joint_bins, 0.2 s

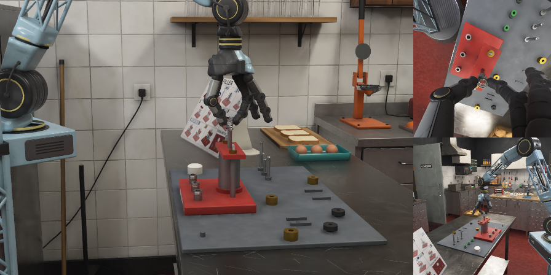R joints 44 20 -10 106 4 55 -41, 437 -478 237, 0 0 -100, 97 -23 0, 16, tips 0 -20 176, 30 99 175, 0 19 178, -30 100 175. Torso joints 528. Base. Camera -505 -1506 465, 63 75 -20, 77 -64 0

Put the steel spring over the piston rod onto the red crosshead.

128 131 128 131 129 122 127 2 128 128 128 128 128 128 128 128 128 128 128 128 128 128 128 128
